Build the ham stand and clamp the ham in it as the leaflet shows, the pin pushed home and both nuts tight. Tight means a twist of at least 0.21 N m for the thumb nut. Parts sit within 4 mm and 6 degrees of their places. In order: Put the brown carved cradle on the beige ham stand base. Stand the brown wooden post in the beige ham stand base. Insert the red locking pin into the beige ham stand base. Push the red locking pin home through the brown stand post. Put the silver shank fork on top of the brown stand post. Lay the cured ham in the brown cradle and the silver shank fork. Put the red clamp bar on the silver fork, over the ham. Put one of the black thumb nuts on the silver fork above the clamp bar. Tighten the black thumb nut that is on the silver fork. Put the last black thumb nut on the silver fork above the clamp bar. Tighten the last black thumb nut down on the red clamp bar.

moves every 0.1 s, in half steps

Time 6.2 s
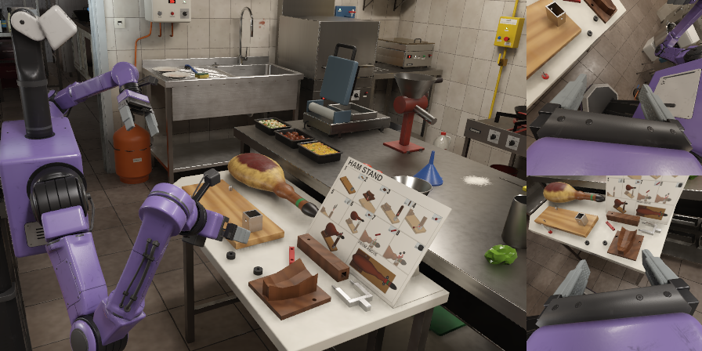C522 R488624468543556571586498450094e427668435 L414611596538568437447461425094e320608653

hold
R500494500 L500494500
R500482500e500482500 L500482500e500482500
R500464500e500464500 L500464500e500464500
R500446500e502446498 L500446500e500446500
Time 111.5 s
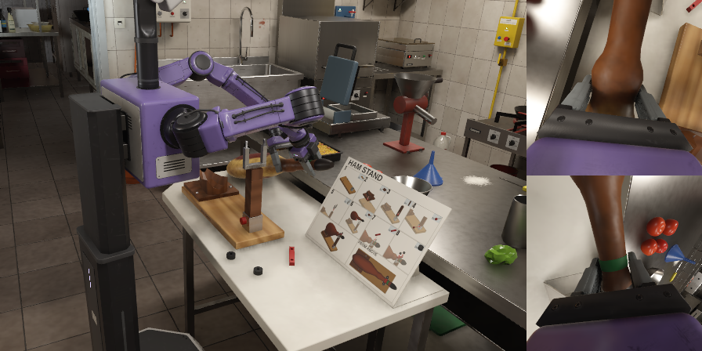C522 R557649637548583528551447568048e531572543 L534663663531584456421497439074e447572678

R525358565477476475500 L511406527473474479500
R518360569477476475500 L507408528475472477500
R516362573479474475500 L505410528475472477490
R510368575479474473500 L502414530477472477500
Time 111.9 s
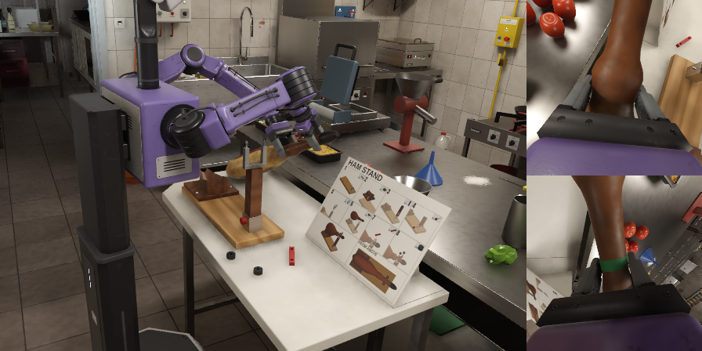C522 R561630649555580525533452581048e526562553 L536649669548572451430498429074e438568686

R504370574481474473500 L500416530479470477500
R498376576483472473500 L496418530481470477500
R494378576485472473500 L494418530481470475500
R488382575487472471500 L492422530483470475500
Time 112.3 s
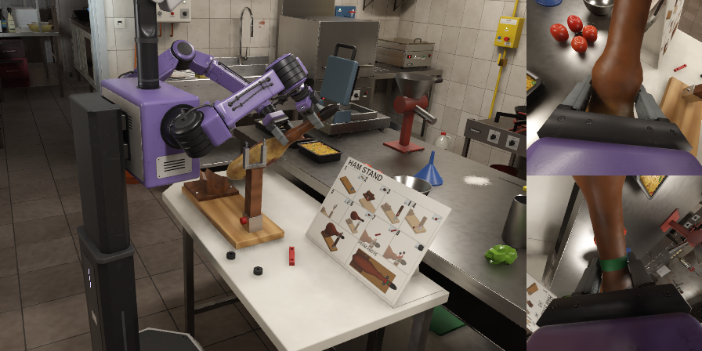C522 R561615659560576525516458589048e519556563 L537639674563561452440498420073e428565693

R478378575490470469500 L488424529483468475500
R472384575490470469500 L484428529485468475500
R466390572492468470500 L482432529485468475500
R462400568494470470500 L481438527485468475500
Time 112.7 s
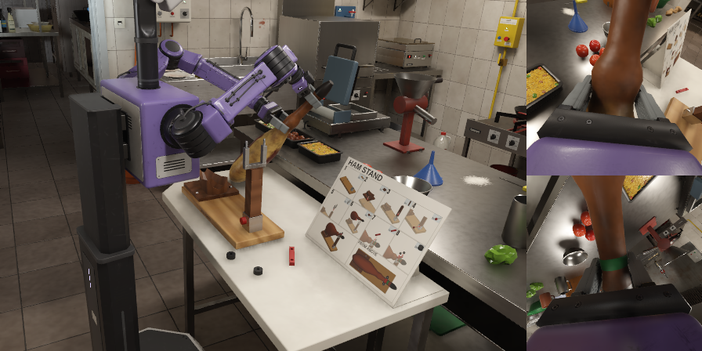C522 R557598673566568531492465594048e512552571 L535627681580545461457500410073e416566700

R459406564496468470500 L479442525487468475500
R453412560496468470500 L475446521489468475500
R447418555498468470500 L471450519489468475500
R441422551500468470500 L469452516491468476500
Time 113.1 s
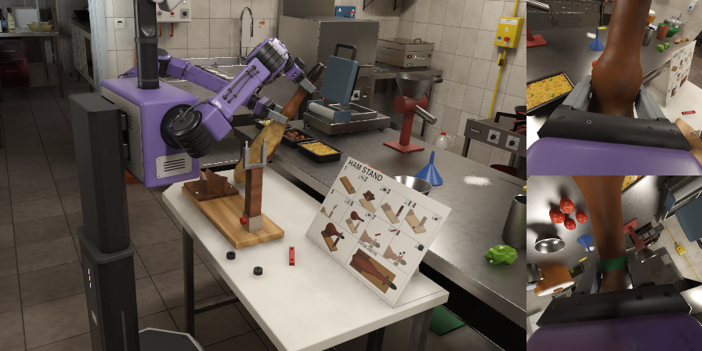C522 R550586683570560540471473592047e506550577 L532619686592530475473500404073e403575707

R438426547502468470500 L465456514491468474500
R434430543501466472500 L465458512493468474500
R432436537503466472500 L463462510495468474500
R428440530503466472500 L461464510497468476500e454592500
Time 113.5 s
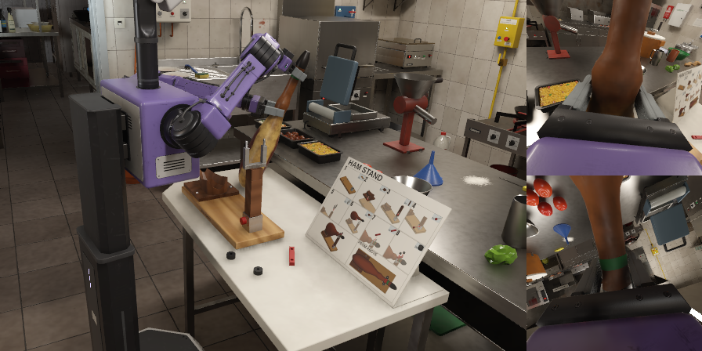C522 R540578691569550552451480585047e502547578 L528613689598516492492500400073e392593711

R427444522505466472500 L460466506499468476500e458574496
R423446516505466472500 L458468504501468474500e464558494
R423448508507466472500 L458468500501468474500e474550493
R424450500509466474500 L458470496503468474500
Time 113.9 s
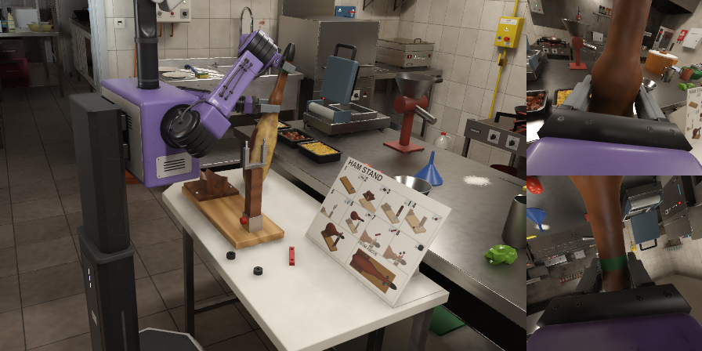C522 R528573695565540564434488574047e500544576 L522609692599502510510500401073e387604710

R424454492509466474500 L458472490505468474500
R425456486511464475500 L459472486505468476500
R425456480511466475500 L457470482507468476500
R431446476511468479500 L459460480507470478500
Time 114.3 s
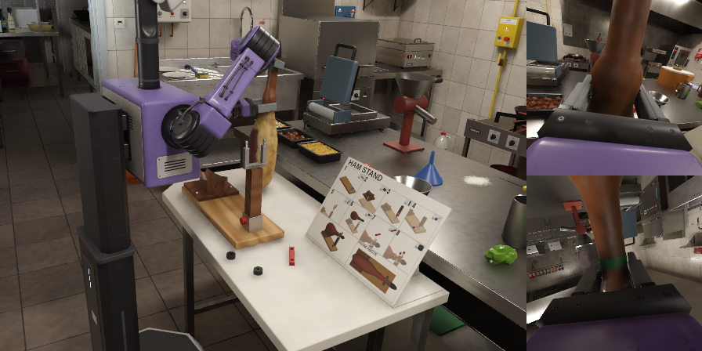C522 R517570695556530577420496560047e500540570 L516607692595489529529500404073e386610709

R441438477511472481500 L465452480505476480500
R459442480 L473454483505484486500
hold
R485464487 L489474487
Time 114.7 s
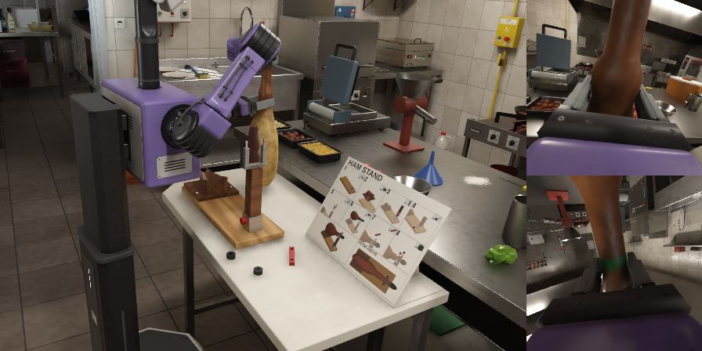C522 R512566693550525583415500552047e501538566 L513603691591483537538500407073e388612708

hold
R493472490508498498500
hold
hold
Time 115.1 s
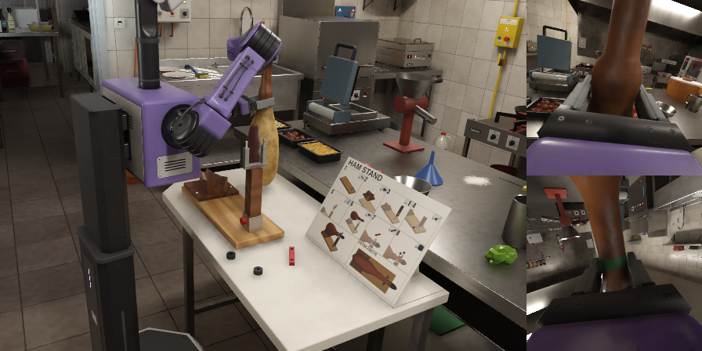C522 R512565693550524583414500551047e501538565 L513602691591482537538500408073e388612708

hold
hold
R491448489504496498500 L493456490502498494500
R492420492504494496500 L494428494502496494500
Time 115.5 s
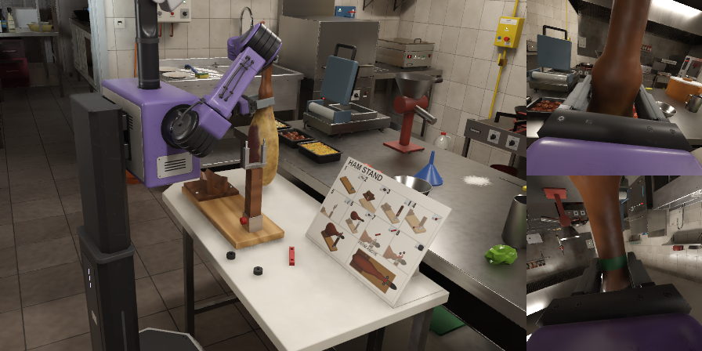C522 R512564694549525584414500551047e501538565 L513601691591483538539500408073e388612708

R496390494506494496500 L500398496504494494500
R504376496506494496500 L508384498
R514374501 L518382503504496494500e538474504
R526378507506496498500 L528384509502496494500e546474502
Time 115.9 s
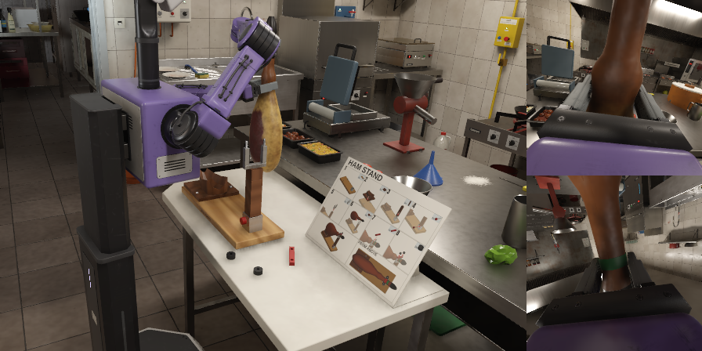C522 R514548695547524585412500548047e500537564 L516585693590483541541500409073e392606709

R535386514506496498500 L537392516504496494500e550476501
R543396518506496498500 L543404520504496494500e552476499
R543414516506496498500 L541420518504496494500e550478497
R533430512 L533438512
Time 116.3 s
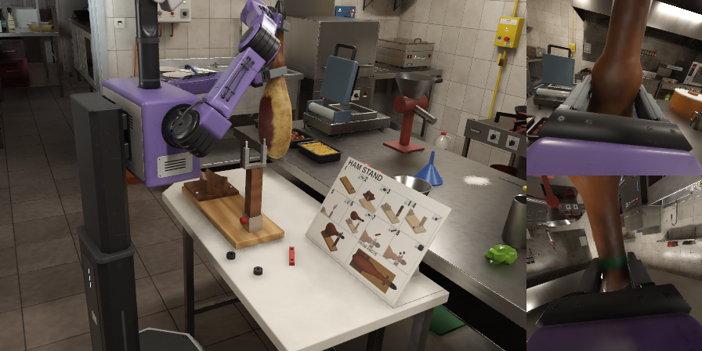C522 R522536699544524586411500545047e500539568 L524573698589482543543499410073e400602709

R520450501 L516458503
L500470494
R495472490506500498500
hold
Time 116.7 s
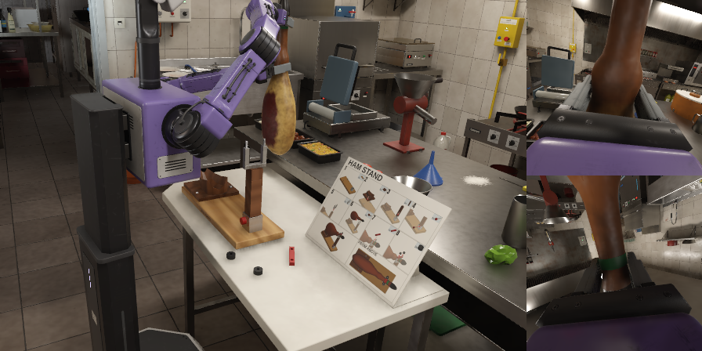C522 R525534701544524587411500545047e500541570 L527571699589482543544500410073e403601709

hold
hold
R493478486 B497500500
B489500500
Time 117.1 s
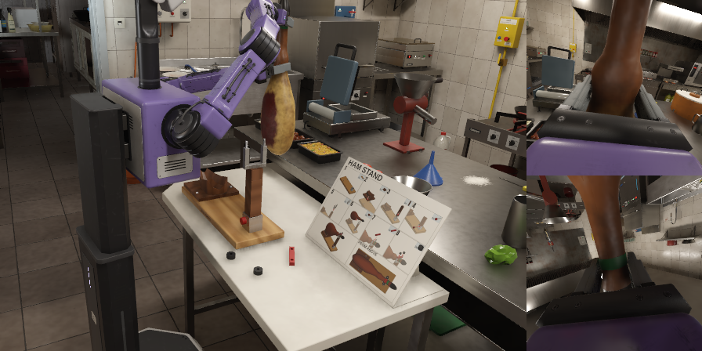C522 R525534701544524587411500545047e500541570 L526571699588482543544499410073e403601709

L489484485504500496500 B477500501
B464500502
B453500503
B444500504
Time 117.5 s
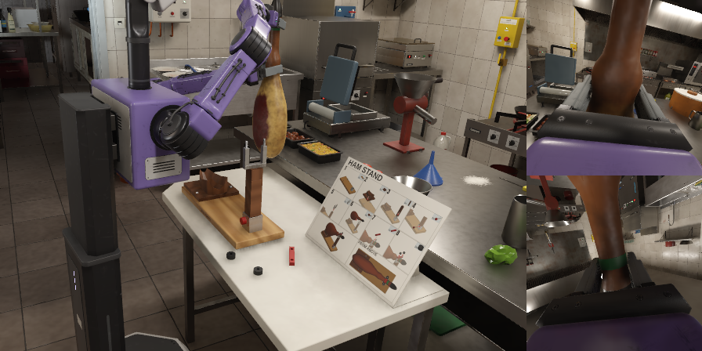C522 R515535695543525587410499544047e489540561 L516572692588484544544499410073e391601701

B437500504
B433500504
B432500504
R466468464 B434499504
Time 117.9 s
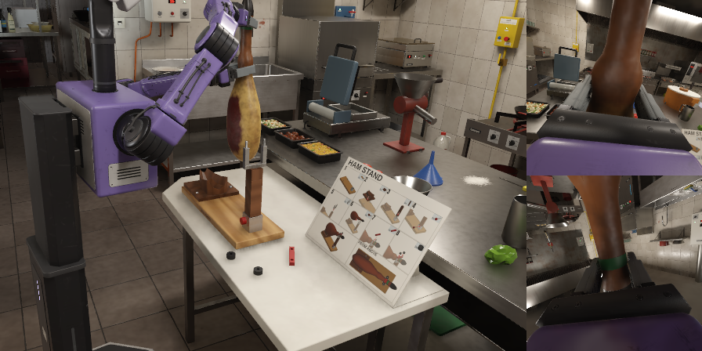C522 R488533677542524587410500543047e466537543 L490570675588482544545499411073e366600686

B438500503
B444500502
B453500501
B465500502
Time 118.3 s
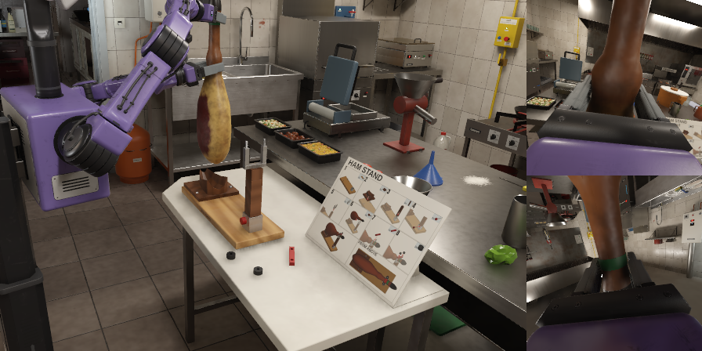C522 R465531661542523588410500543047e448540533 L467568659587480544545499411073e348601671

B478500500
R504486498 B490500500
hold
R485470479
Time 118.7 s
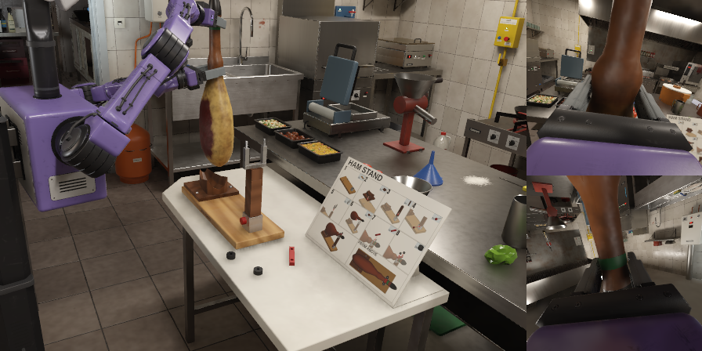C522 R465534662541524588409500542047e444541531 L468571661587482545546500411073e344601667

hold
hold
hold
hold
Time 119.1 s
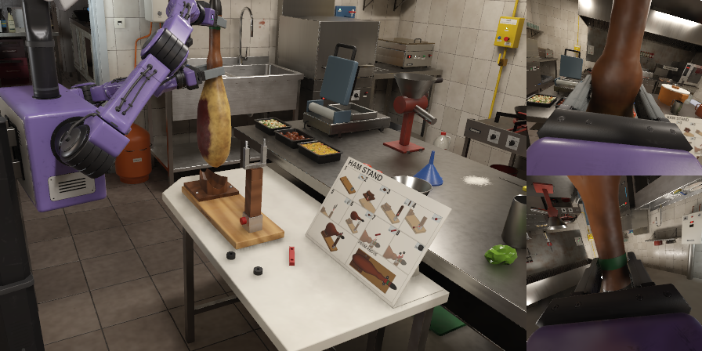C522 R466533662541524588410500543047e444541531 L467570660587481545545499411073e344601667

hold
hold
hold
R487492483502500498500 L489492487
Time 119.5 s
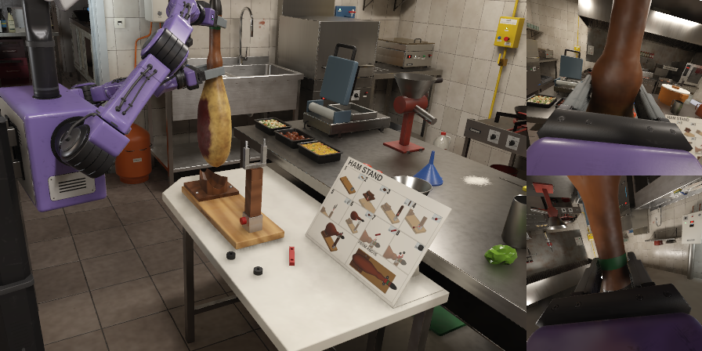C522 R466533662541524588410500543047e444541531 L467570660587481545545499411073e344601667

R485500485502498498500 L489500489
R481514487 L484514491502498498500
R479526487504496498500 L482526493504496498500
R475540485504494498500 L478540493504494498500
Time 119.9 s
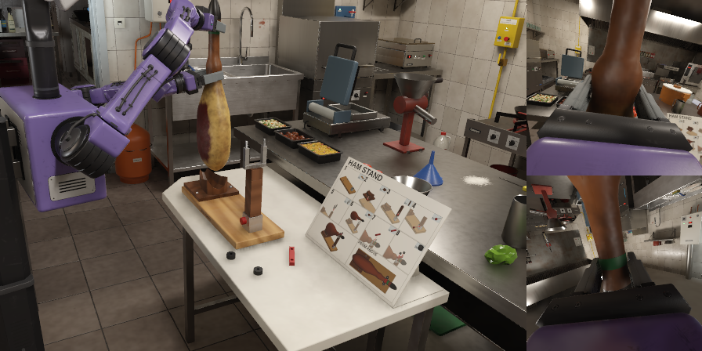C522 R465537662541523588409500542047e445541530 L467574660587481545546500411073e343603667

R475546483506494498500 L476546491
R481548481504496500500 L482548491504496500500
R487546481 L488544491504498502500
R493542482502498500500 L496540492504498502500
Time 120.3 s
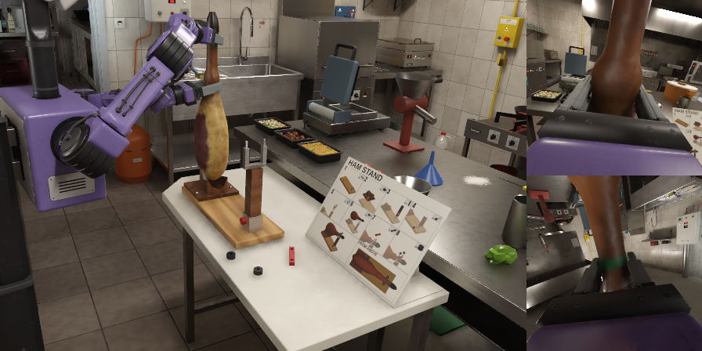C522 R463548661538522590408498539047e448542527 L465585660586480547548502412073e341607667

R499538480502498500500 L501536490504498504500
R503532474504500502500 L505528486504500504500
R506524468506500502500 L505524482506500504521
R508512458508500504500 L503512474510500505500
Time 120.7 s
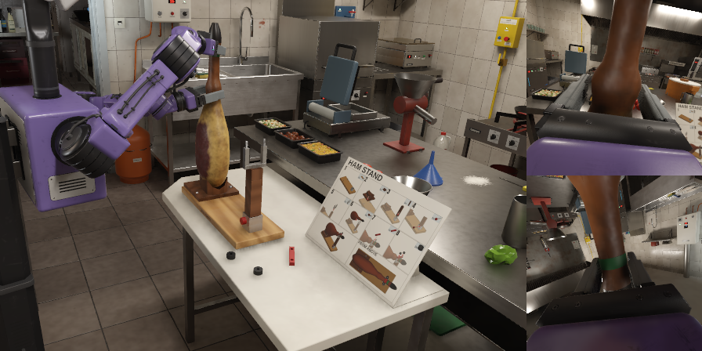C522 R465555660537521590408495539047e452544525 L467590660586481547549505413094e342608666

R509498450512500503500 L506520468510500507500
R519500449512500507500 L510516466512500509500e518512495
R527504449514500509500 L516512467514500509500
R533508444515500511500 L510510458516500509500
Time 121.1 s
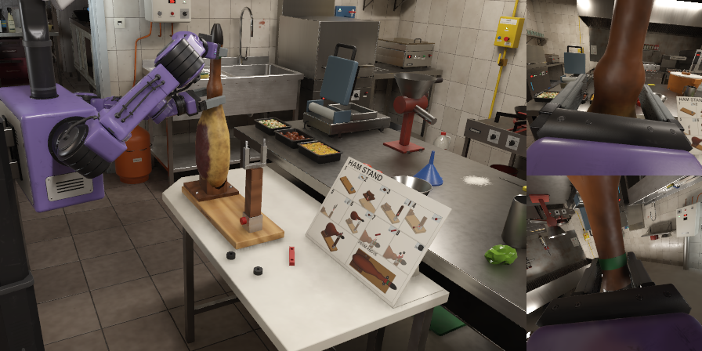C522 R468555652536516592408491538047e456545519 L468592655587482546548512413094e344610666

R533512438517500511500 L497508446518500509500
R538518430519502513500 L482508429519500511500
R542524424521502515500e560562425 L468512418521500513500
R546530420523502517500e560574419 L460516412523500513500
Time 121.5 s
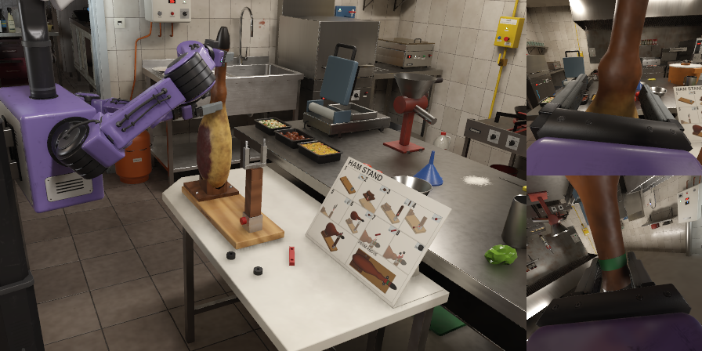C522 R474556640536507593409482537047e464550508 L465594644588482544547525415094e346610665

R548536418525500519500e556582417 L461518410525500515500
R550546416525500519500e551590412 L480520417527500515500
R552552415525500519500e541594412 L504524426527500515500
R553562413525500521500 L521528437527500515500
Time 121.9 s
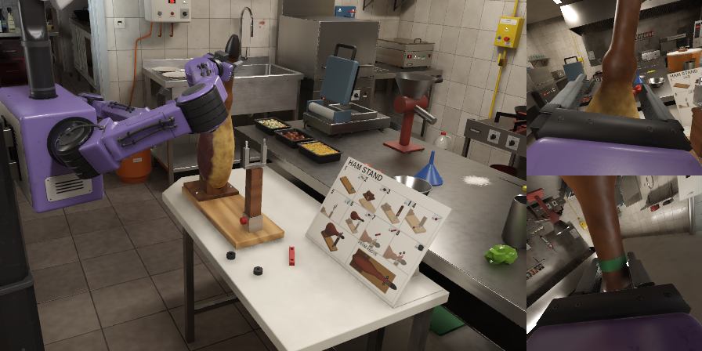C522 R482560625536495593411469533047e473564493 L462597630589483541545541420094e350610664

R555572413525500521500 L529530445525500515500
R552584417525500521490 L528528457523500513500
R550592422525500521500 L524528467519500511500
R548590426525500519500 L517522479516500509500
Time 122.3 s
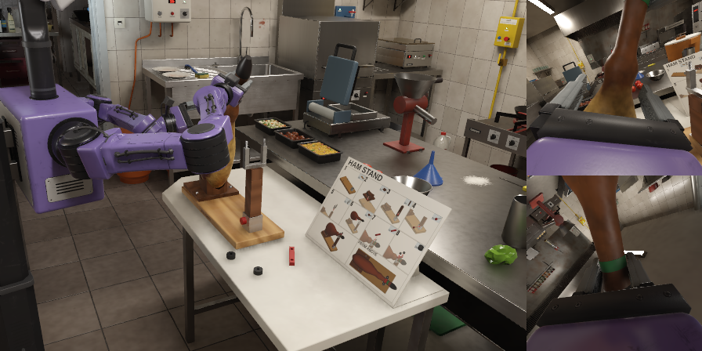C522 R490572612537484592415453526045e475581479 L466602623590484540542553426094e357611662

R548576420527500515500 L511516481512500507500
R540582416525500517500 L503506480508502504500
R538586418527502517500 L501502486
R538588426527502517500
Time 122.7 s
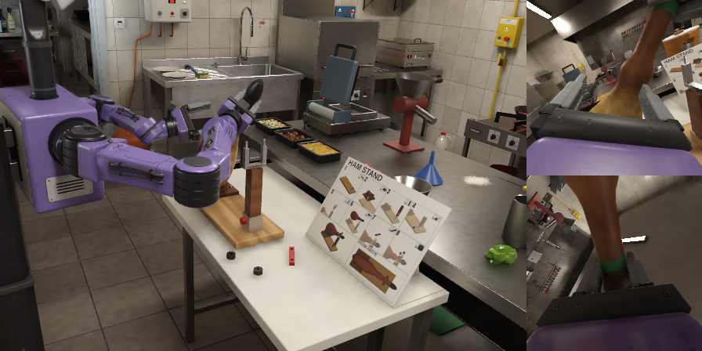C522 R497581600538473589419444518045e472595467 L467603621591485538540557428094e359611661

R535596434525502517500
R529590449521500517500 L500500504500500500500
R520580467515498515500
R511552487
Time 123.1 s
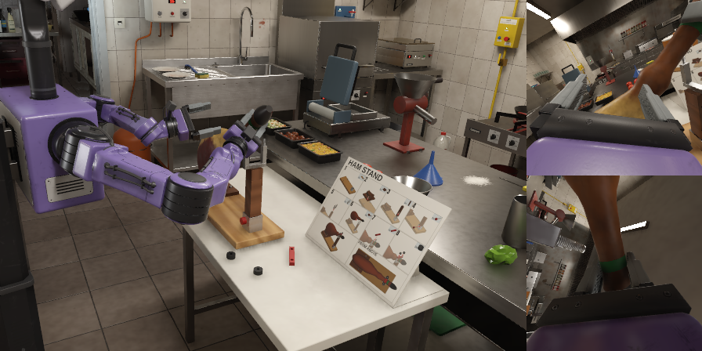C522 R503595588540463584424435508044e468601461 L468604620591485538539558429094e360611661

L496500506
R498514502
R496508504496502504490
L498500502
R496504508496502502500
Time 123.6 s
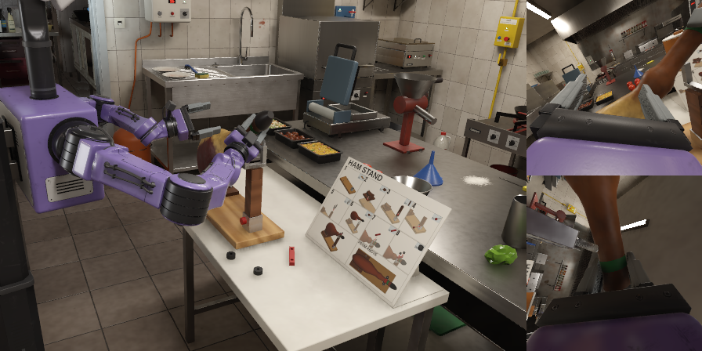C522 R504597587541462583425434507044e468602460 L467603620591485538539558429094e359611661

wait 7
L498500504
hold
hold
hold
R498512504500502502500
R500520502502500504500
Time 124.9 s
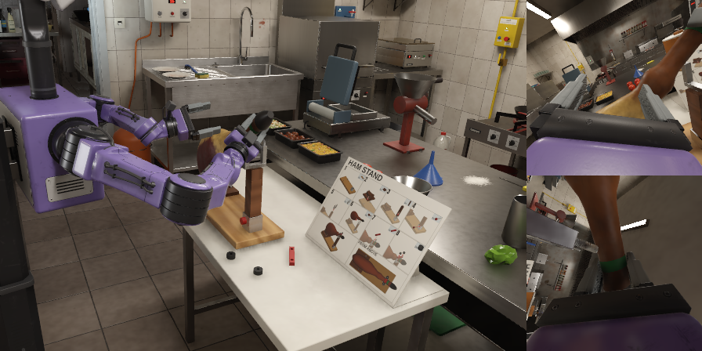C522 R504597587541462583425434507044e468602460 L467604621591485538539558429094e359611661

R502532496506498504500
R502542496508496504500
R502548496512496505500e500526506
R504548494512498505500
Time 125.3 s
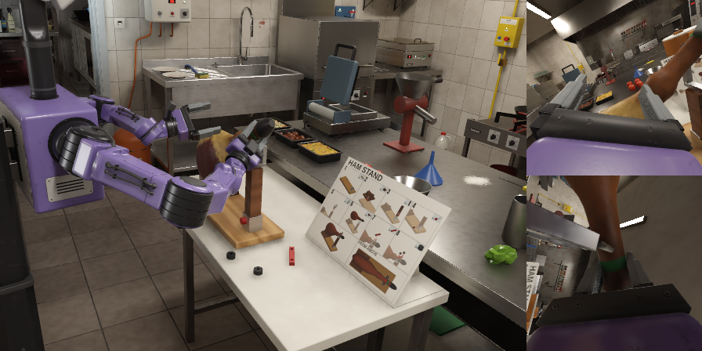C522 R505603586539458582426433502044e468604461 L468604621591485538539558429094e359611661

R507544490512498505500
R503544488510498505500
R500540492510498505500
R500536496508498504500
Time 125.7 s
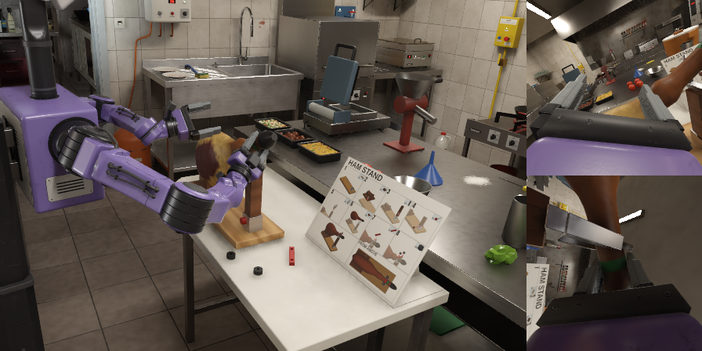C522 R506610583540453579428431496044e468608462 L468604621591485538539558429094e359611661

R498534496508498504500 L496498502
R498532498506498504500
R498530500506500502500
R498526500506500502500
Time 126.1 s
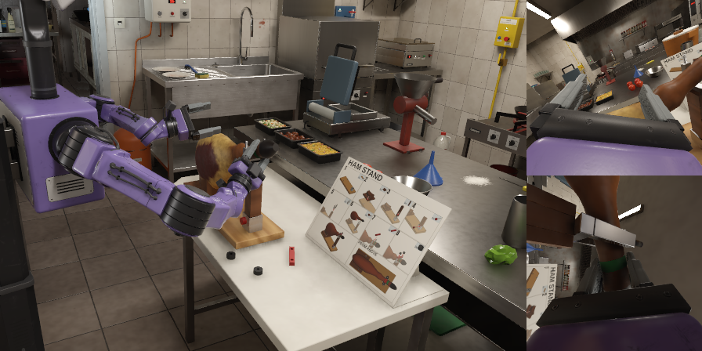C522 R507615581541451577430429492044e468610463 L468603621591485538539558429094e359611661

R498518500
R498508500
R500500500500500500500
R500498498
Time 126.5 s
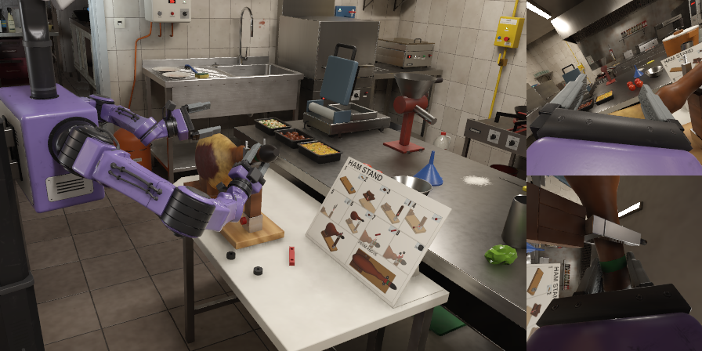C522 R508617580542449575430429491044e468611464 L467603621591485538539558429094e359611661

hold
R500498498
hold
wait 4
R498502496500500500524
